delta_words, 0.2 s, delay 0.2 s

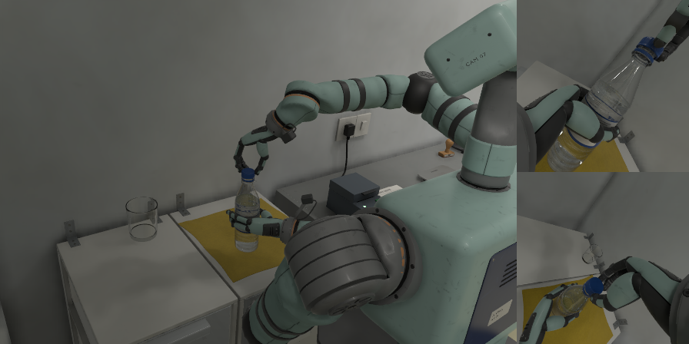R 16 464 910, 0 100 -1, -94 1 35, 20, tips 12 26 104, 18 63 105, 3 55 105. L 3 590 928, -56 7 83, 83 -1 56, 41, tips 15 -17 104, 17 -77 107, 4 -63 106. Camera 708, 3 46 89, 100 -7 0

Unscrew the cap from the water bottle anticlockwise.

R left 1 up 4 near 1 tipaway 0 open 2t500499500i500501500m500501500 L down 2 tipnear 1 close 15t495483497i501508501m500510497
